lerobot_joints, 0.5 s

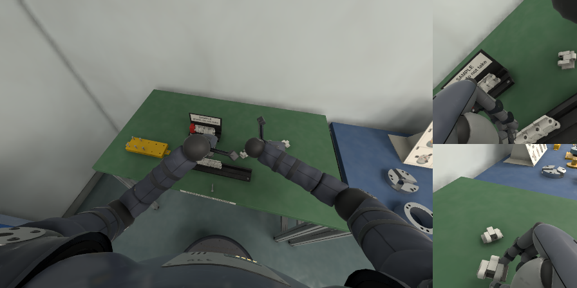R joints 41 24 -68 89 -2 -103 155, 584 -195 45, 59 -1 -81, 0 -100 1, 12, tips 15 27 124, 15 63 126, 7 44 67, -9 41 60, -21 40 54. L joints 20 16 -42 120 1 -96 37, 466 74 107, 1 6 -100, -99 12 -1, 0, tips 15 -39 124, 24 -48 125, 6 -53 125, -10 -41 60, -22 -40 55. Torso joints 769. Base. Head 7 54. Camera 123 8 651, 59 7 -81, 12 -99 0
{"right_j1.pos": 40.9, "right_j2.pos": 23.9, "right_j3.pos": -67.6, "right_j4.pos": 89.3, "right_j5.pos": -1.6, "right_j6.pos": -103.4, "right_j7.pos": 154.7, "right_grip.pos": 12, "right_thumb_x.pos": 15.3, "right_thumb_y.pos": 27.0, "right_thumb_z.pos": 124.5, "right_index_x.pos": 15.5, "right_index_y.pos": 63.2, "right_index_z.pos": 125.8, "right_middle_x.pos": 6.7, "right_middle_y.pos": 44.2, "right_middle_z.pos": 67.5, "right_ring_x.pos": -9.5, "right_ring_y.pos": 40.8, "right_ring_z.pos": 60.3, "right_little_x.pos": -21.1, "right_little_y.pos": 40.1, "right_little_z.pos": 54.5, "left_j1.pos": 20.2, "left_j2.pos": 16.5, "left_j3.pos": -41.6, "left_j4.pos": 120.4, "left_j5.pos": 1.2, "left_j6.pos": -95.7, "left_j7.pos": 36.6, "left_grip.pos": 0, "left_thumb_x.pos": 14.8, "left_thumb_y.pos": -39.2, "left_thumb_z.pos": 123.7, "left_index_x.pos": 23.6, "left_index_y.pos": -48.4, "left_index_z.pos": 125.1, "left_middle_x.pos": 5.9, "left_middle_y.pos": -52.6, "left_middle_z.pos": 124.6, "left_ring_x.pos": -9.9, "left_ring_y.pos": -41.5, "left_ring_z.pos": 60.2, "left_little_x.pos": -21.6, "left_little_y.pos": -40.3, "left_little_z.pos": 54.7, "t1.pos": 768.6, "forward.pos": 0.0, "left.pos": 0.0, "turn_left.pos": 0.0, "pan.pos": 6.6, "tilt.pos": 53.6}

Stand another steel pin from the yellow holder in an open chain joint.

{"right_j1.pos": 40.9, "right_j2.pos": 23.9, "right_j3.pos": -67.6, "right_j4.pos": 89.3, "right_j5.pos": -1.6, "right_j6.pos": -103.4, "right_j7.pos": 154.7, "right_grip.pos": 0, "right_thumb_x.pos": 16.0, "right_thumb_y.pos": 32.8, "right_thumb_z.pos": 123.3, "right_index_x.pos": 16.2, "right_index_y.pos": 57.7, "right_index_z.pos": 124.5, "right_middle_x.pos": 6.6, "right_middle_y.pos": 44.2, "right_middle_z.pos": 67.3, "right_ring_x.pos": -9.5, "right_ring_y.pos": 41.0, "right_ring_z.pos": 60.2, "right_little_x.pos": -20.8, "right_little_y.pos": 40.1, "right_little_z.pos": 54.4, "left_j1.pos": 17.9, "left_j2.pos": 17.4, "left_j3.pos": -42.3, "left_j4.pos": 119.6, "left_j5.pos": -0.1, "left_j6.pos": -92.7, "left_j7.pos": 37.4, "left_grip.pos": 0, "left_thumb_x.pos": 15.7, "left_thumb_y.pos": -41.7, "left_thumb_z.pos": 122.8, "left_index_x.pos": 22.7, "left_index_y.pos": -47.0, "left_index_z.pos": 124.7, "left_middle_x.pos": 5.9, "left_middle_y.pos": -51.2, "left_middle_z.pos": 123.8, "left_ring_x.pos": -10.0, "left_ring_y.pos": -41.5, "left_ring_z.pos": 60.5, "left_little_x.pos": -21.2, "left_little_y.pos": -40.3, "left_little_z.pos": 54.8, "t1.pos": 768.6, "forward.pos": 0.0, "left.pos": 0.0, "turn_left.pos": 0.0, "pan.pos": 6.6, "tilt.pos": 53.6}
